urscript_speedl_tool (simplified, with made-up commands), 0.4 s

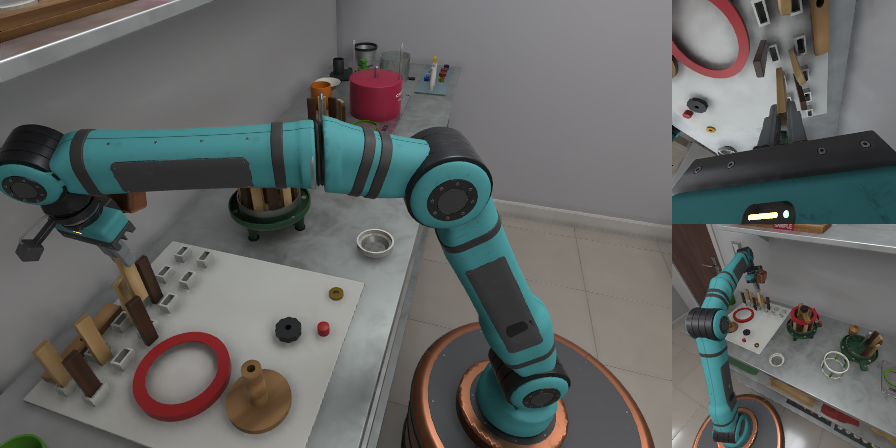R -381 491 532, 8 97 24, -94 0 34, 10. Base. Camera 1499, -1 62 78, 100 2 0

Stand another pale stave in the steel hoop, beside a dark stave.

speedl(in_tool([-0.238, 0.015, 0.046, 0.01, 0.00, 0.04]), a=5)
rq_move(254)
set_base([0.000, 0.000, 0.000])
